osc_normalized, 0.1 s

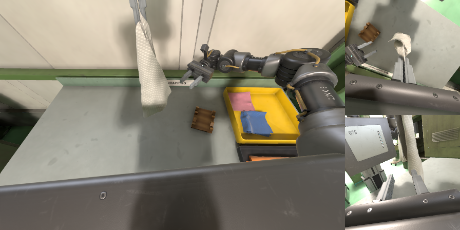R 481 -100 266, -70 71 0, 71 70 0, 40. L 431 35 503, -18 2 -98, -13 99 4, 2. Base. Head -5 58. Camera 119 -6 602, 53 -5 -85, -9 -100 0

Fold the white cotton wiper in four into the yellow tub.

[-0.018, 0.031, 0.008, 0.000, 0.000, 0.028, 0.32, 0.001, -0.002, 0.000, 0.000, 0.000, 0.000, 0.99, 0.000, 0.000, 0.000, 0.000, 0.000]
